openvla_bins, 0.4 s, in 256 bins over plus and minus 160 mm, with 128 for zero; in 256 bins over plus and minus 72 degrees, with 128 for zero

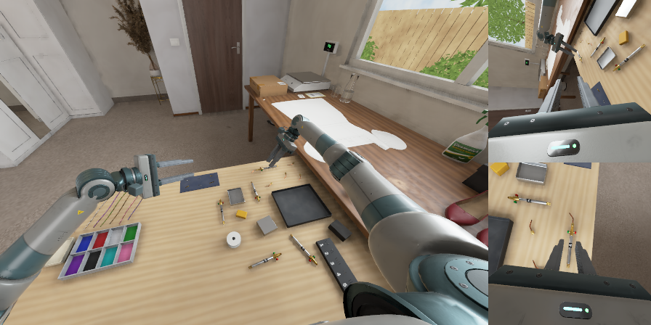R 147 0 912, -49 73 48, -25 -64 72, 30. L -203 20 603, 67 -14 72, 2 98 18, 40. Base. Head -17 41. Camera 654, 0 -75 -66

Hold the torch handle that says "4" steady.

121 140 139 128 127 128 59 127 127 128 128 128 128 80 128 128 128 128 128
